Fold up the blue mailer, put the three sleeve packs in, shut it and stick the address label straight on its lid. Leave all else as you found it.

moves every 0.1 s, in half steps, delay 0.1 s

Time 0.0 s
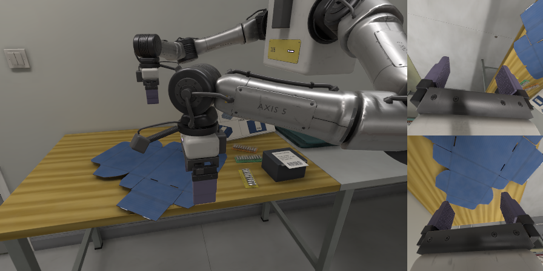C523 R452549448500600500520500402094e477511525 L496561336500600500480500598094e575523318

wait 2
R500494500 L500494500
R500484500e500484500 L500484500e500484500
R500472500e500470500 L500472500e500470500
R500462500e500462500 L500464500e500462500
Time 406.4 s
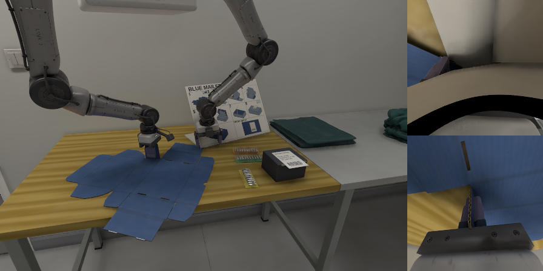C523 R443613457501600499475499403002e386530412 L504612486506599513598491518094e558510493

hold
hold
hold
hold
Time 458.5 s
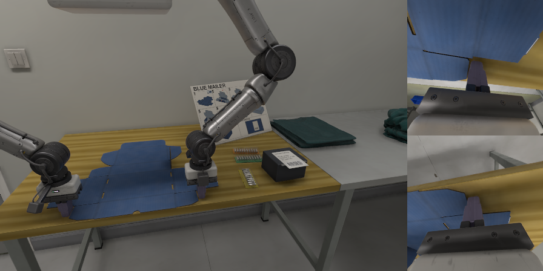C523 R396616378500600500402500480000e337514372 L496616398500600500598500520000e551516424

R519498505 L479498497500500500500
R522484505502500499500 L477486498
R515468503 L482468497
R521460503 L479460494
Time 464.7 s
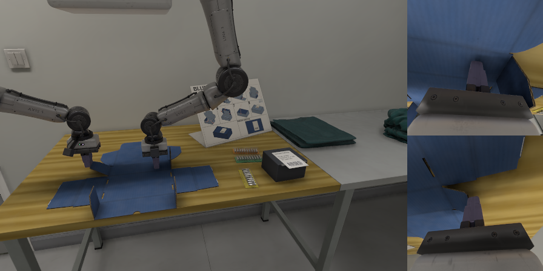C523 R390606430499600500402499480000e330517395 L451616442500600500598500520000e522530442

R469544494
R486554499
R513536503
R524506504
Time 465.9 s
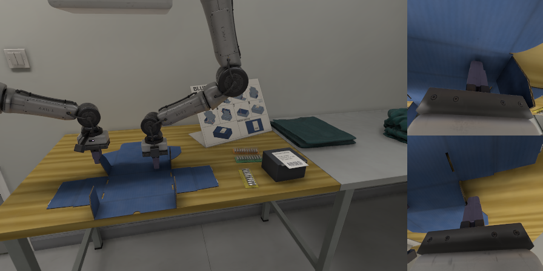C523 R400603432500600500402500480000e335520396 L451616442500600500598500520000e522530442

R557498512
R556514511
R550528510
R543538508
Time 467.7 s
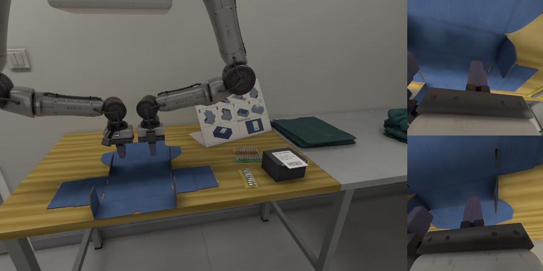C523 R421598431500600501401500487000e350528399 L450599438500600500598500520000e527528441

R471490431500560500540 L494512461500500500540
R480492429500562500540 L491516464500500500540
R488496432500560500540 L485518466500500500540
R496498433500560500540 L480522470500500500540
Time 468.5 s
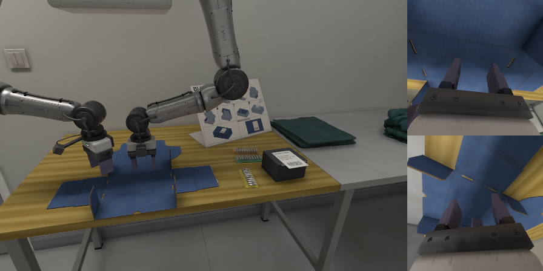C523 R415594402500600500429500570066e338523399 L443606423500600500598500520059e519531432

R502500431500560500500 L478526477
R503506438500556500500 L483530480
R504518445500548500500 L491534489
R505544456500528500500 L496528495500498497500
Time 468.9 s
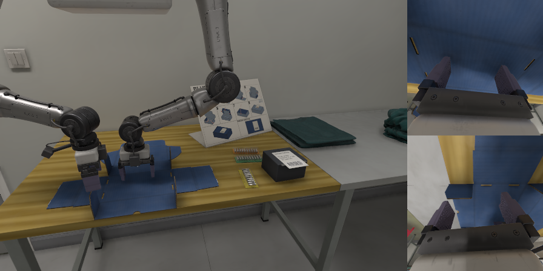C523 R416595387500600501467499594094e339523399 L439612418500600500598500520094e512532429

R504566471 L502520499501498494500
R503568487 L500510500
R498556501
R497532505497500500500
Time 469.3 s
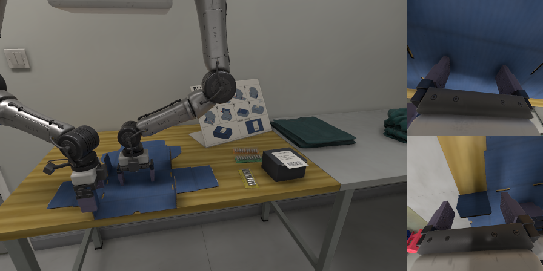C523 R417607380500600501479499598094e345526398 L438616417501600500598499521093e510533429

L500510500502500496500
R497500500500500500500
hold
hold
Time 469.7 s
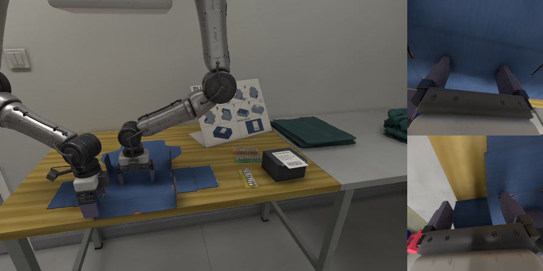C523 R417611381500600500479500598094e347527399 L438616417500600500598499521093e510533429

hold
R496498511 L503514500501500492500
R495496522 L503518500503500487500
R492488525
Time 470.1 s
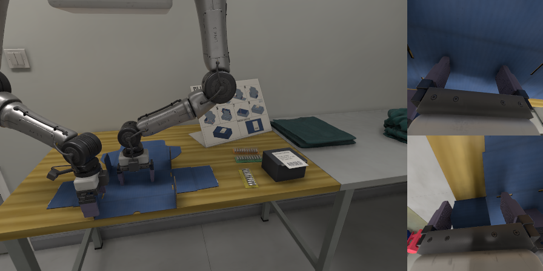C523 R417611382500600500479500598094e346526399 L438616417501600500598499521093e510533429

R491478523 L503520497
R489472530
R489472537
R487472547
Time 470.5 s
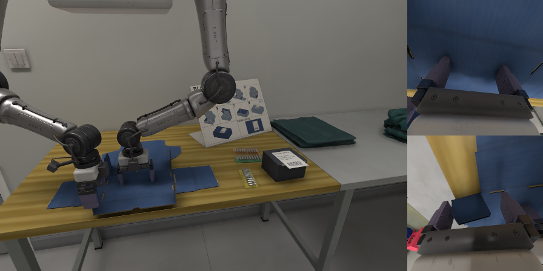C523 R416605385501600498480502598094e343525402 L438616417502600501598498521093e509533429

R485474557
R483480561
R483488564
R483496564
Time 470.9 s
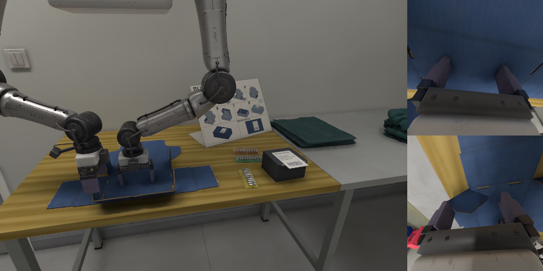C523 R415599393501600497480503598094e339524406 L438616417502600501598498521093e509533429

R483504561
R485512557
R484516550
R490514532
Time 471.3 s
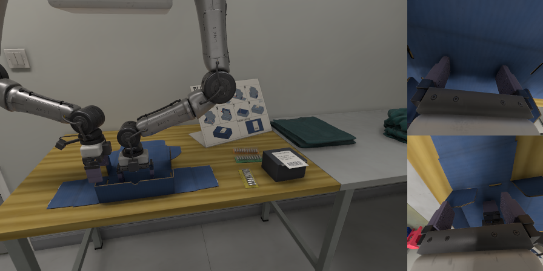C523 R412599405501600498480502598094e336522412 L438616417502600501598498521093e509533428

hold
R495506507
hold
L505516496501500492460
L507494496501500494460
L512470495500498500460
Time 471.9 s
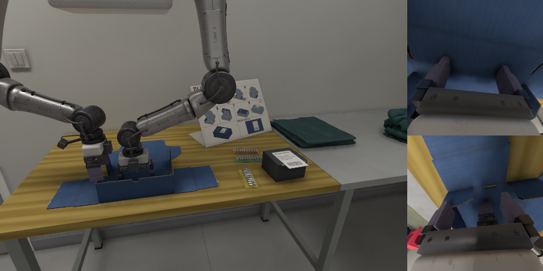C523 R412599407501600498479502598094e336522414 L438616417501600501598499521093e510533428

L514454491500482503500
L515452487498464504460
L517458483498450501460
L520462481500442500460
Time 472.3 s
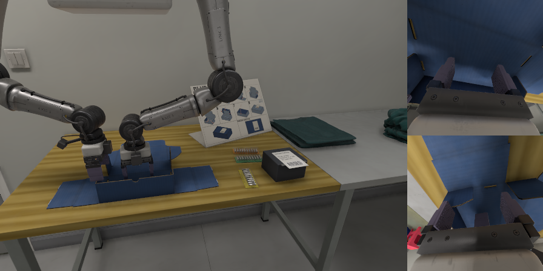C523 R412599407501600498479502598094e336522414 L441607415500600500594500534071e516532430

L521462478500438500468
L519464476500438500500
L514470473500440500500
L510478471500440500500
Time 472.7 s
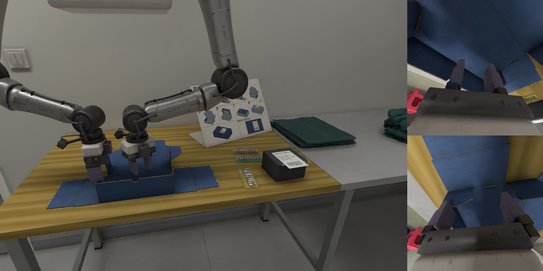C523 R412599407501600499479502598094e336522414 L446599410500600500569500572036e519531437

L504484471500440500500
L501490470500440500500
L500494469500440500500
L498496466500438500500e462504523
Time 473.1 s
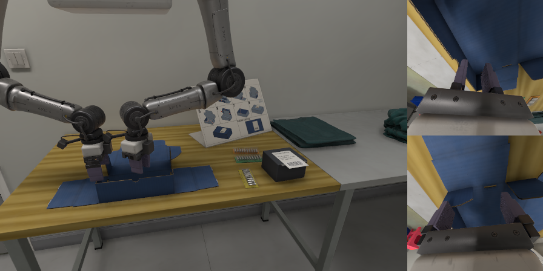C523 R412599407501600499479502598094e336522414 L447595403499600500530500595030e517531443

L498496466502438499500e458504522
L497498468502444499500
L499510480499466498500
L499524496
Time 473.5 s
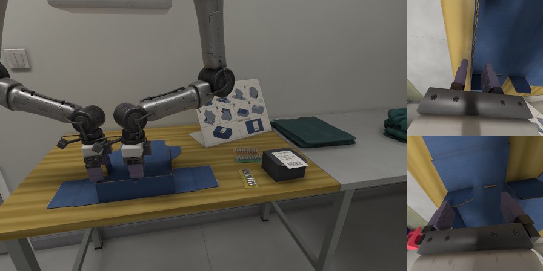C523 R412599407501600499479502598094e336522414 L447594395500600501484499599030e508532447

L498530501
L500532500500500500482
L500540500
L500550500
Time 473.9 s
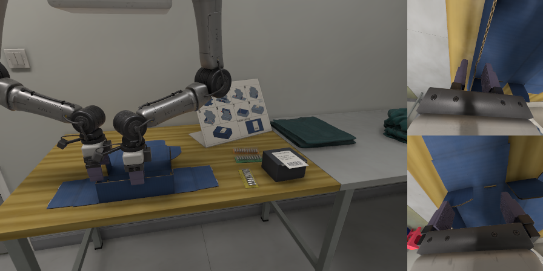C523 R412599407501600499479502598094e336522414 L447600394500600500479500598030e506532446

L500554503
L498552504
L500540503
L500526500
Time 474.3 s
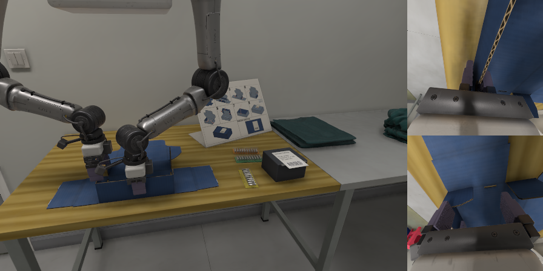C523 R412599407501600498479502598094e336522414 L447611394500600500479500598012e503533444

L500514500
L500514500
hold
hold
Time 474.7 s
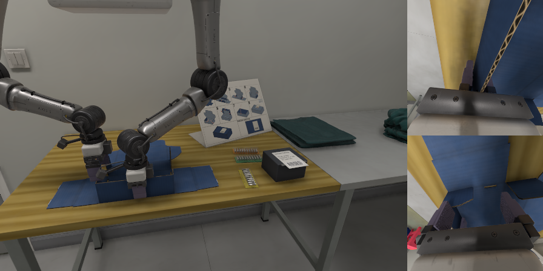C523 R412599407501600498479502598094e336522414 L447613394500600500479500598012e503533443

R493488516 L500514503502500499495
R489472530
R484476552
R482490572 L499514506502500499497
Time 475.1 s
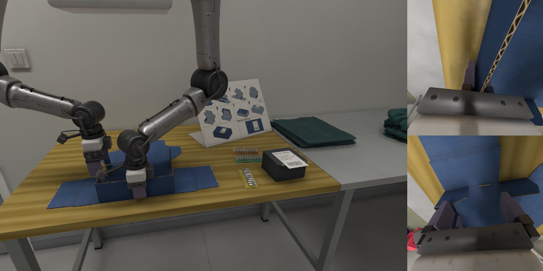C523 R410596411500600500479500598094e334521416 L447613394499600500479500598006e503533443

R481498583
R481502581
R483502571
R486502558 L500514503499500498497
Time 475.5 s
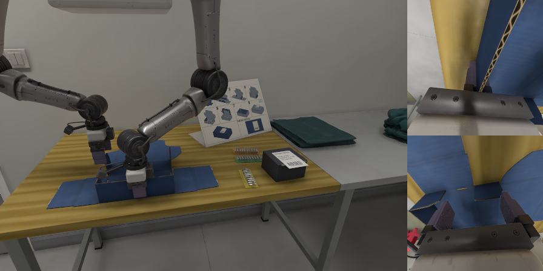C523 R407595429500600500479500598094e331518424 L447613394499600500480499598003e503533443

R493502532
R496500511
hold
hold
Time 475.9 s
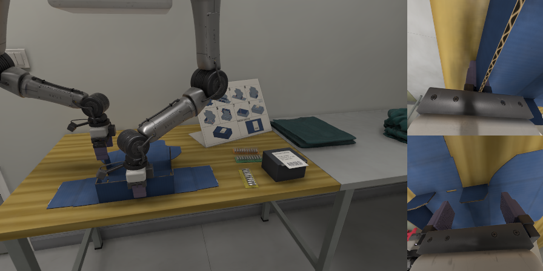C523 R406596434500600500479500598094e331516429 L447613394499600500480500598002e503533443

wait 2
R499518498
R500538497
R501550494
R501552494
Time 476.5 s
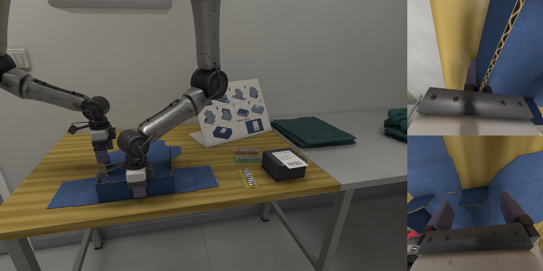C523 R406600434500600500479500598094e332517428 L447613394499600500480500598002e503533443

R501548494
R499538493
R500522484
R502504477e503506482
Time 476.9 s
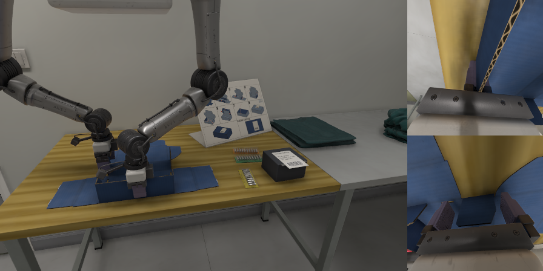C523 R406610433500600500479500598094e337520427 L447613394499600500480500598002e503533443

R502488480e496502483
R502476483
R504472476
R506470469
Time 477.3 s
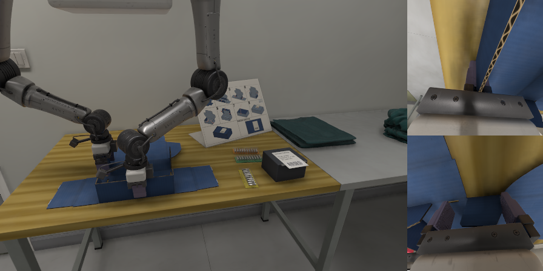C523 R407608430500600501479499598094e336521425 L447613394499600500480500598002e503533443

R507468458
R509470451
R511476447
R511482444
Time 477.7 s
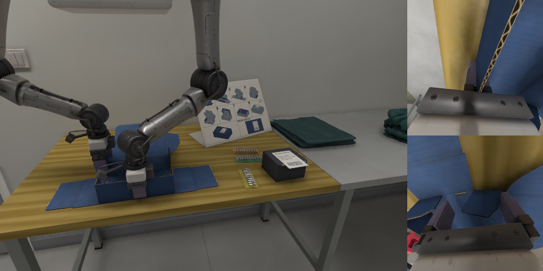C523 R408602424500600502479498598094e334520421 L447613394500600499478501598002e503533443

R510490440
R510500440
R508508441
R508514450
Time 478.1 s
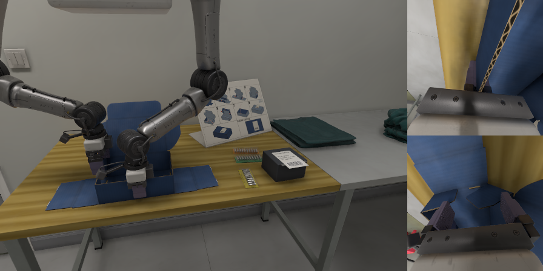C523 R410598414500600503479497598094e334521416 L447613394500600499478501598002e503533443

R503516469
hold
hold
R503514495
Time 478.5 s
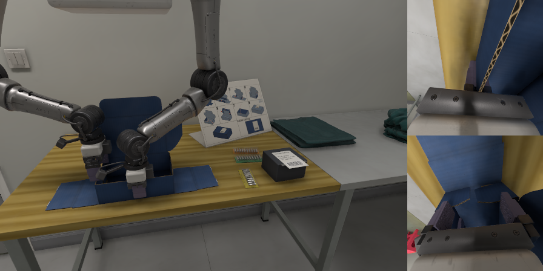C523 R412598407500600502479498598094e336522413 L447613394499600500478500598002e503533443

R506516492 L499514506502502499524
R509518492
R506522495
hold
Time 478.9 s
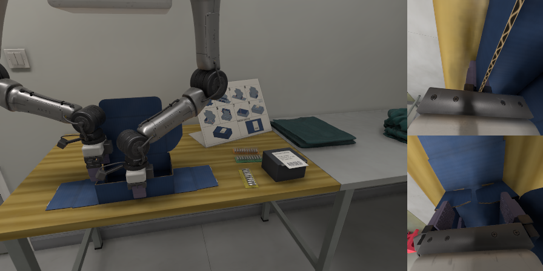C523 R413599407500600502479498598093e337522413 L447613394499600501478499598002e503533442

L499510506
L501482504499502498500
L503448503
L506416495
